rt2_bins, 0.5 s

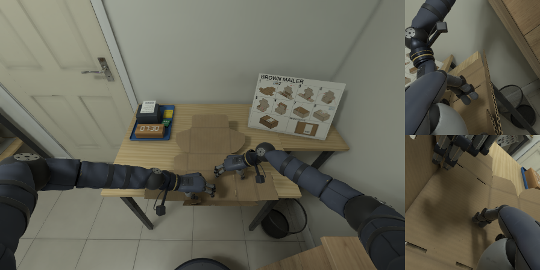R 509 -123 15, 2 3 -100, 15 99 3, 96, tips 15 -12 122, 24 106 124, 6 106 125, -10 40 66, -22 39 60. L 404 -6 52, 4 -37 -93, -8 92 -38, 51, tips 15 -14 124, 24 -79 126, 6 -79 125, -10 -40 66, -21 -39 60. Base. Head 0 48. Camera 126 0 717, 67 0 -74, 0 -100 0

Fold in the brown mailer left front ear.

0 128 128 128 128 128 128 22 128 128 128 128 128 128 128 128 128 128 128 128 128 128 128 153 166 161 106 126 164 119 128 128 128 128 128 128 128 128 128 128 128 128 128 128 128 128 128 128 128 128
